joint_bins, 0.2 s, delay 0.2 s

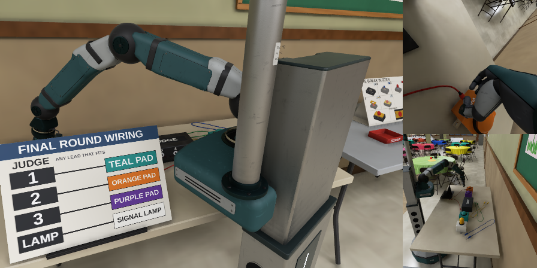R joints -33 63 67 31 -44, 615 351 82, 10 -43 -90, 31 87 -39, 11, tips 18 28 106, 18 66 108, 7 43 74. Torso joints 674. Base. Camera -287 526 583, 64 -65 -41, -70 -71 4

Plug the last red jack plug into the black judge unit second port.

128 128 127 128 128 30 128 128 128 128 128 128 128 128 128 145 128 128 128
